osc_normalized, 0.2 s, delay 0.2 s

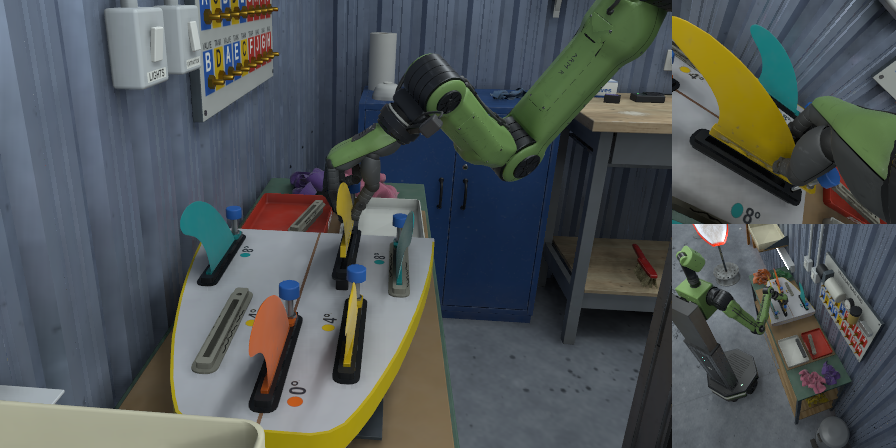R 488 -359 177, 0 -7 -100, 74 -67 5, 0, tips 16 39 123, 24 54 126, 6 52 125, -10 43 56. Base. Camera 1001 308 485, -55 -75 -36, -81 59 1

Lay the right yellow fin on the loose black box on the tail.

[0.000, -0.001, -0.020, 0.000, 0.000, 0.000, 1.00, 0.000, 0.000, 0.000, 0.000, 0.000, 0.000, 0.000, 0.000, 0.000, 0.000, 0.000, 0.000, 0.000, 0.000, 0.000]
